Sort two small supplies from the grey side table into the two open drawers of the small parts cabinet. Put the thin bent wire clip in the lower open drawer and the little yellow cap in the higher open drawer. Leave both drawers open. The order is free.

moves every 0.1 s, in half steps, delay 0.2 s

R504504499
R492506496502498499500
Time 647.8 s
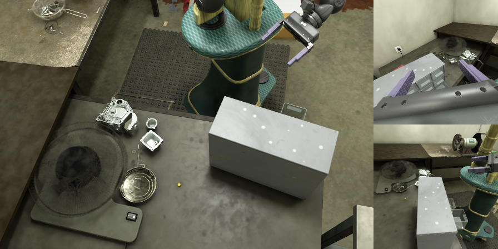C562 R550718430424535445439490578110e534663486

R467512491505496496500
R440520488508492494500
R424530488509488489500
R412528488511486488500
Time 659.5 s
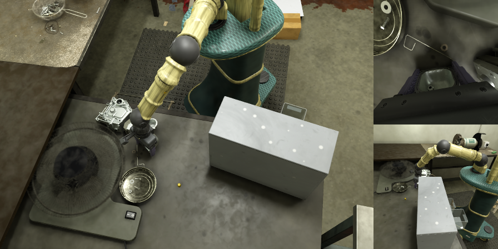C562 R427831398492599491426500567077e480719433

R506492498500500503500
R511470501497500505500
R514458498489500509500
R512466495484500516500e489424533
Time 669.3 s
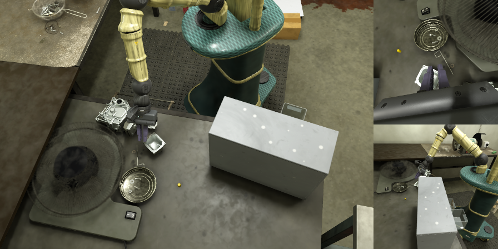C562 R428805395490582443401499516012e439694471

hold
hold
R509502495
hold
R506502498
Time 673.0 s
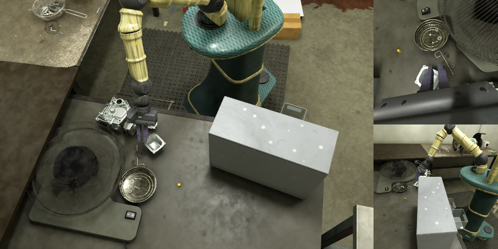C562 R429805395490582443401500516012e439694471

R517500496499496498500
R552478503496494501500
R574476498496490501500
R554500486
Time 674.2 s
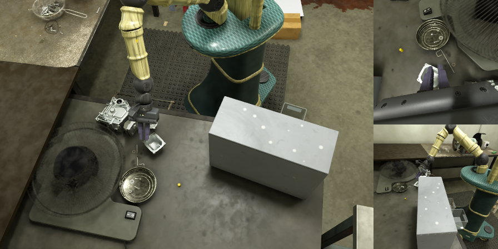C562 R430804396490581442401499516012e439694471

R504500499500500500500
hold
hold
hold
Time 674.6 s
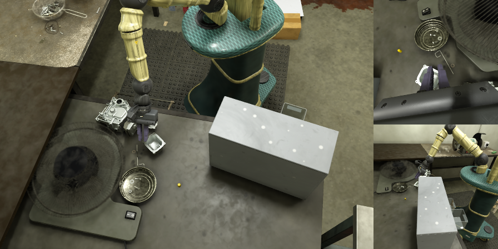C562 R429804395490581443401499516012e439694471

hold
hold
hold
hold
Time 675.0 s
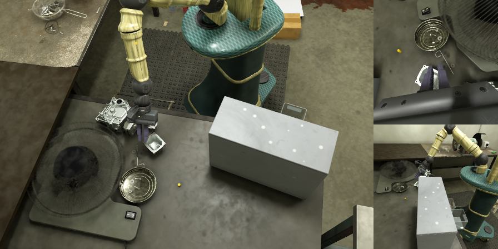C562 R429805395490581443401499516012e439694471

hold
hold
hold
hold
R506502498
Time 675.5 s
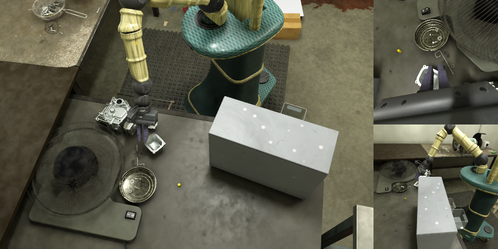C562 R429805395490582443401500516012e439694471

R509500498
hold
R500502500500500500500
R533494499499494498500
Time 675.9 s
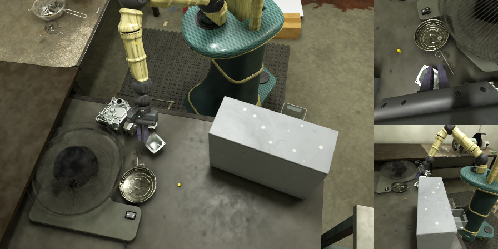C562 R427805396489582443402499518012e438694472

R564474504496492501500
R568488490498492501500
R532506486
R492514491503502500500
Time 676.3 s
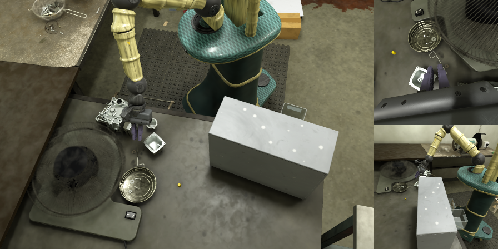C562 R427804396490581443401500517012e435692475

R455520493503504500500
R421528493503506497500
R425524501502506499500
R442540486503502500500
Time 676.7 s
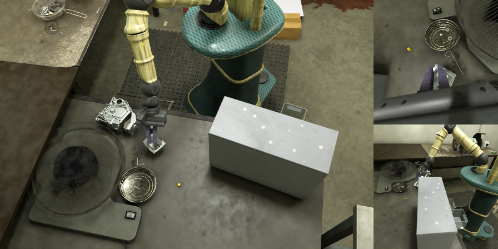C562 R436805391492582443401499512012e441693468

R456584464507498499500
R467596473e458580491
R481586487e454576505
R491570489500500500500e462558511
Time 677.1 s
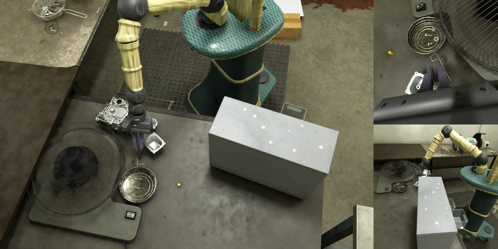C562 R423812390492583445401500515012e436704466

R493548488e475534513
R496524493e483514514
R502512496500500500488e484500521
R503508497
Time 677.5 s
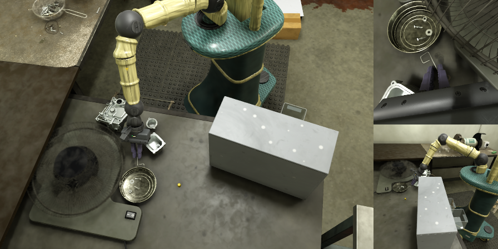C562 R418830387492584446401500514012e431719463

hold
hold
R503506500
R511478507
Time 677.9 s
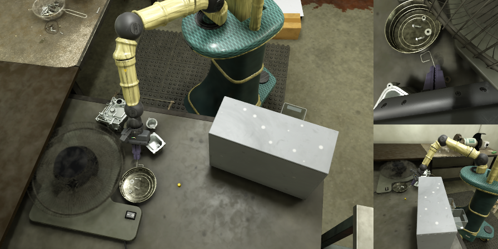C562 R418831386493584446401500514001e430721464

R521438516
R528406524
R527398529
R526404531
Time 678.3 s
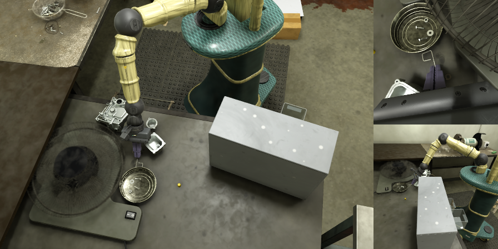C562 R420825388493584446401501514001e431715465

R530414532
R537432534
R534454534501498502500
R559466524500494500500
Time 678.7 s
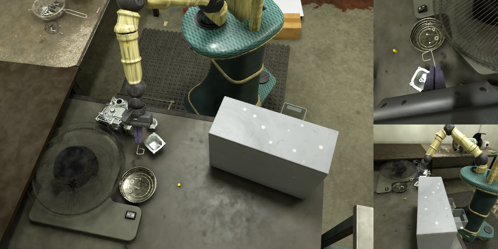C562 R423804396492584446401500516001e436694474

R582460517496490501500
R570490490500490500500
R525512487502496499500
R482518491503504500500
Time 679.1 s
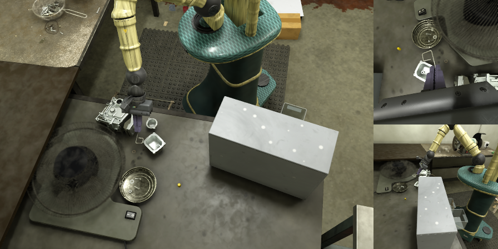C562 R429796401492583446401500514001e437685482

R446522495503508500500
R440516506502508499500
R467496523497506500500
R488494510498504501500
